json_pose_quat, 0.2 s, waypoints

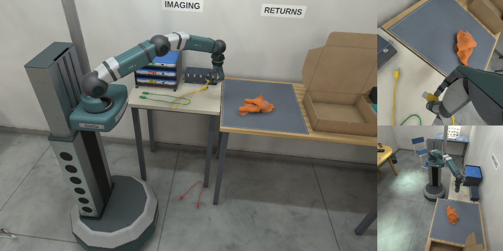R 564 426 937, -59 8 -80, 80 -9 -59, 8, tips 20 18 123, 19 42 116, 6 40 64. Base. Camera 559 -955 1740, -7 77 -64, 99 10 2
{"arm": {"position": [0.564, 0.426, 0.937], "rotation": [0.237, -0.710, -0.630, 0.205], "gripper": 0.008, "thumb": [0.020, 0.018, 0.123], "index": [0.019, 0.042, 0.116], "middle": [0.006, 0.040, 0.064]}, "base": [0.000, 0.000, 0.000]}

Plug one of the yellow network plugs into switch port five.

{"arm": {"position": [0.572, 0.459, 0.912], "rotation": [0.233, -0.713, -0.651, 0.118], "gripper": 0.000, "thumb": [0.020, 0.028, 0.121], "index": [0.020, 0.036, 0.113], "middle": [0.006, 0.041, 0.064]}}
